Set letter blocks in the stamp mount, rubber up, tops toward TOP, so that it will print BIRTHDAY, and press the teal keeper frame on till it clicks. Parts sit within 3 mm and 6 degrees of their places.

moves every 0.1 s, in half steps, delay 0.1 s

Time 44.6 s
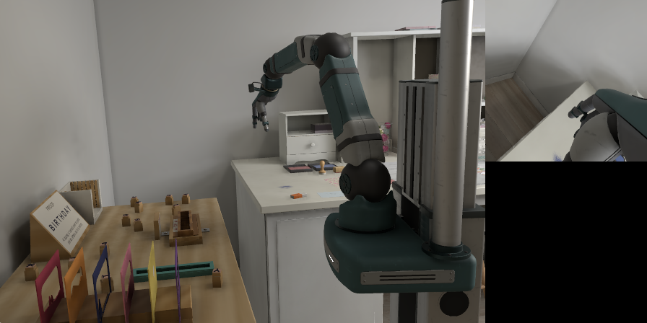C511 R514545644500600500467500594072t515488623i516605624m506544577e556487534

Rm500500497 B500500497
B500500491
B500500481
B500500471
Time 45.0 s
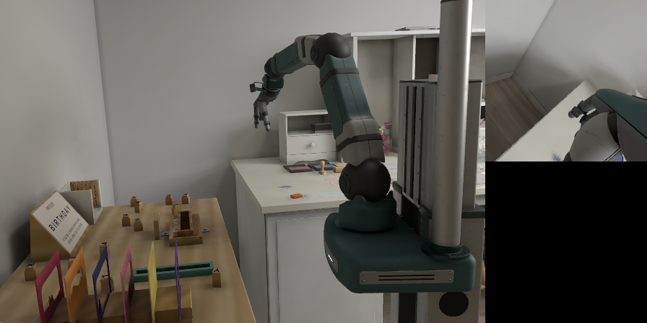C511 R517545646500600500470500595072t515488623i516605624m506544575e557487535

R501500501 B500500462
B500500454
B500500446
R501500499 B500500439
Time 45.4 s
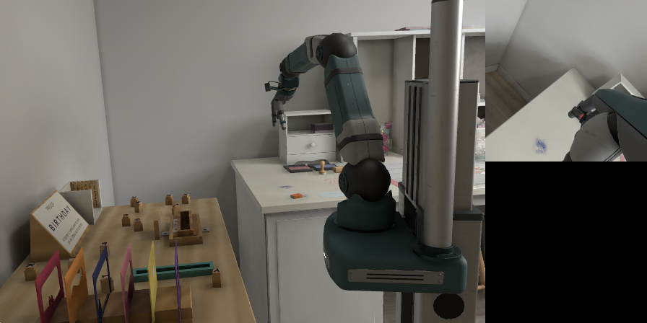C511 R537545653500600500482500598072t515488623i516605624m506544575e562487538

R503500500 B500500432
B500500427
B500500423
B500500420
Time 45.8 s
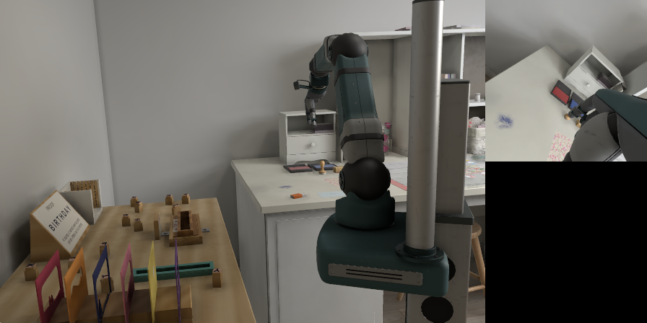C511 R571545659500600500503500600072t515488623i516605624m506544575e571487542

B500500417
B500500415
B500500416
B500500417
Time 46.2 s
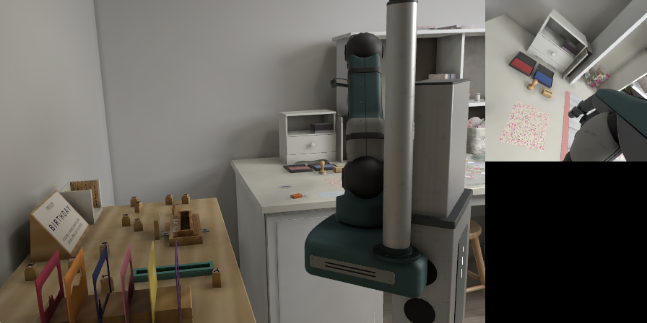C511 R611545657500600500528500596072t515488623i516605624m506544575e583487544

B500500419
B500500422
B500500427
B500500433
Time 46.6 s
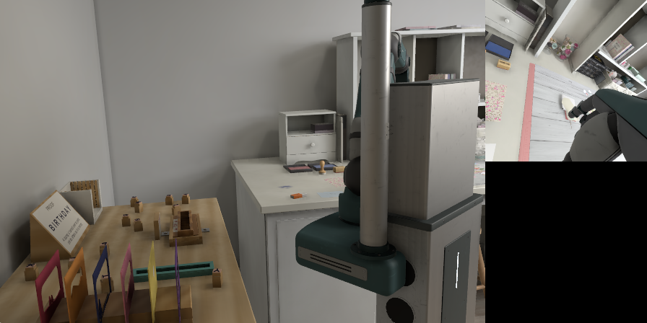C511 R647545647500600500549500587072t515488623i516605624m506544575e593487543

B500500439
B500500445
R500500500 B500500453
B500500462
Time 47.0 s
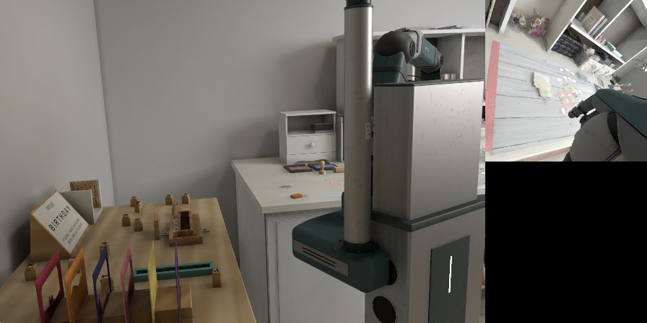C511 R671545634500600500563500578072t515488623i516605624m506544575e600487541

R499500501 B500500471
B500500480
B500500490
R497500500 B502500502
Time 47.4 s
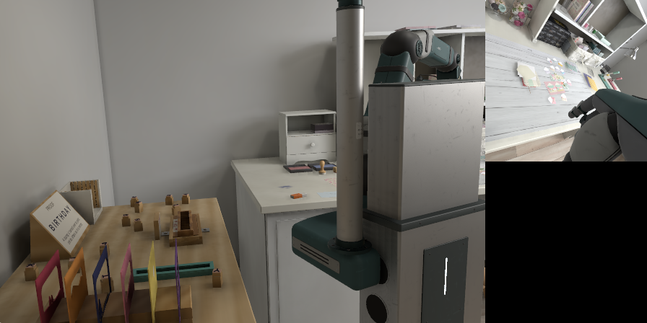C511 R679545629500600500567500574072t515488623i516605624m506544575e603487540

B506500515
B511500530
R499500501 B517501544
B522501556
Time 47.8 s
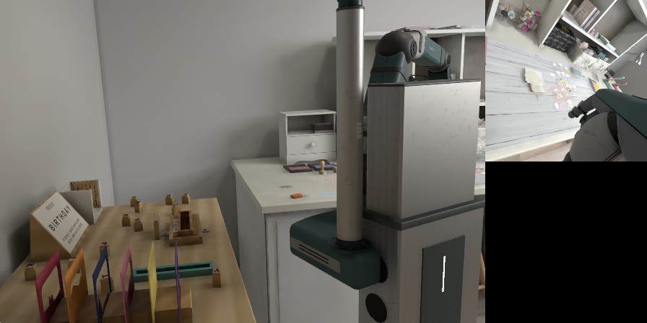C511 R667545640500600500562500579072t515488623i516605624m506544575e598487545

R497500503 B526501564
B528502571
B529502576
B530502576
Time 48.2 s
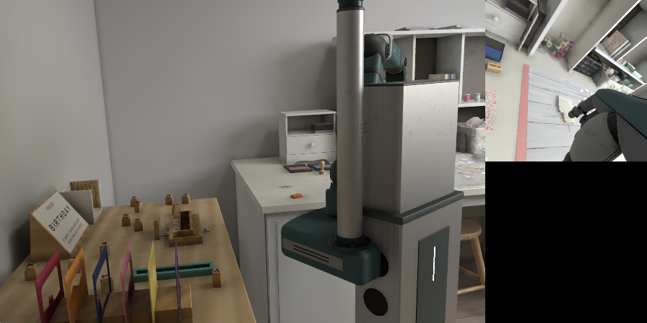C511 R629546664500600500544500590072t515488623i516605624m506544575e582487556

B529502572
B527502568
B524502559
B520501548
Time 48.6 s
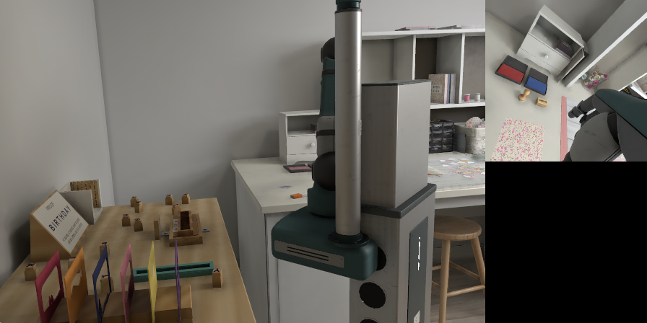C511 R589546679500600500525500597072t515488623i516605624m506544575e564487564

B514501535
R501498499 B508501521
R503498497
R503500500
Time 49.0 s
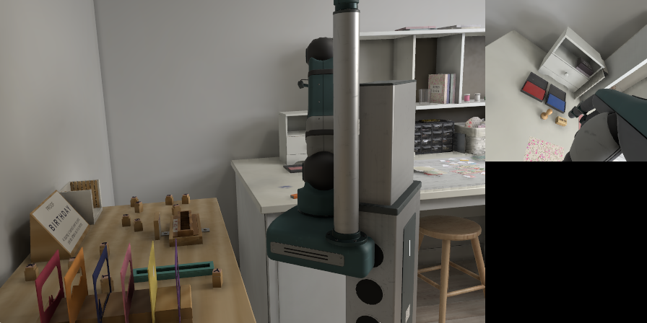C511 R575545682500600500518500598072t515488623i516605624m506544575e557487566

hold
hold
hold
hold
R471506481497494500500t500502501i500498501
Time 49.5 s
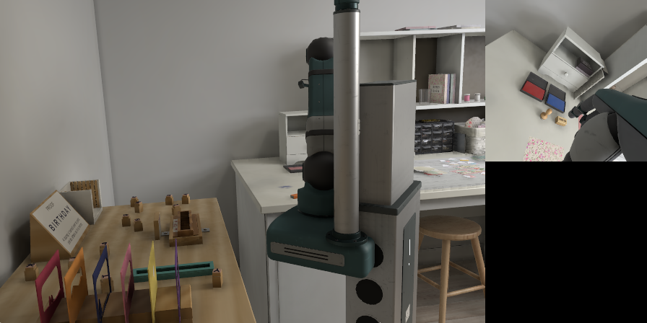C511 R575545682500600500519500598072t515488623i516605624m506544575e557487566

R438512461493486499500t500512501i500489501
R413512446490480499500i500489501
R400514440489478498500t500512501i500486501
R395518437489474498500t500507499i499487500
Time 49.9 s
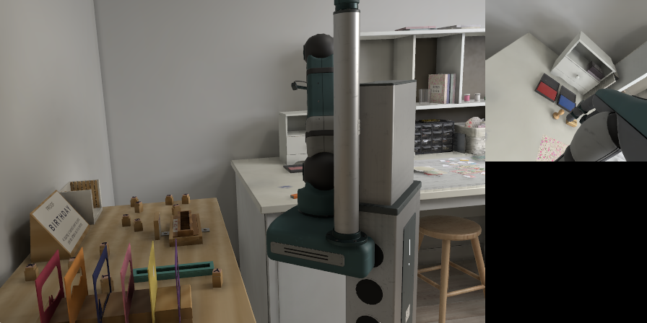C511 R562548674501600495508505600055t515499626i516594625m506544575e553484559

R392516434487474496500t500506499i500488500
R390516436486472498500t500509500i500489500
R390516436487472496500t500511500i500488500
R389516434487470496500t500510500i500493500
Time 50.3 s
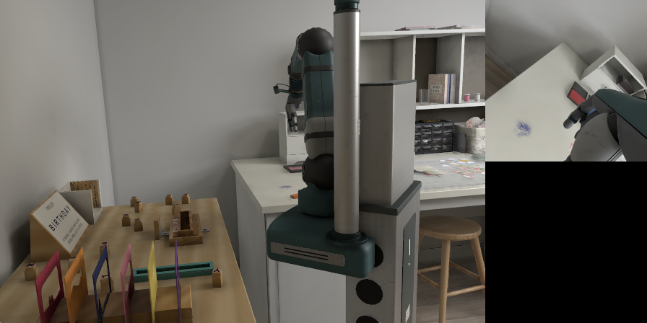C511 R540551660505599487489513598038t515508625i515579626m506544575e549481551

R387516433487470496500t500509500i500494500
R386516434487468496500t500509500
R386516434489466495500t500503499i500493499m500500499
R386514434489466495500t501516496i502481495m500500497
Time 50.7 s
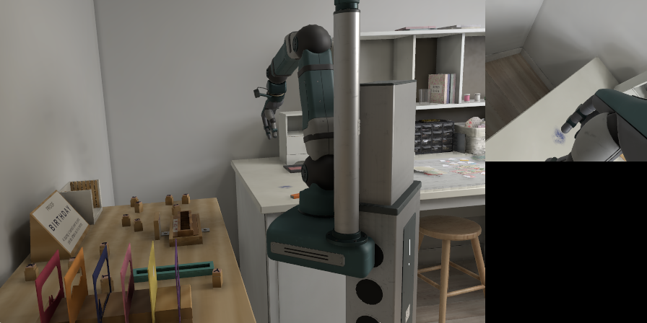C511 R518555647512597481467522592023t515520625i515571626m506544574e545480547

R386516432489466495500t500504499i500496499m500500499
R386518432490464493500t501513498i501492498m500500498
R384518430490464493500t500495502i499511503m500500502
R384516430490464493500
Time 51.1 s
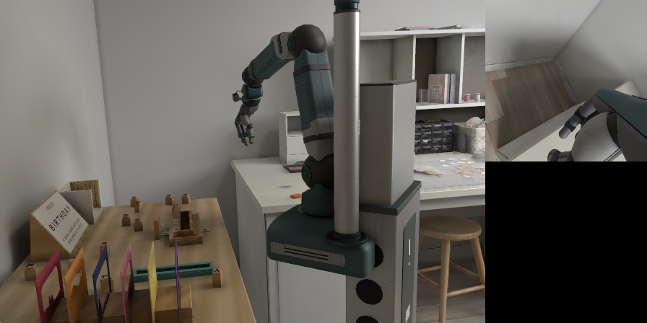C511 R496558633522595478446531578007t516530623i516560623m506544572e541481547

R384516430490464493500
R386518429491464492500i499503500
R386518429491464492500
R386518429491464492500
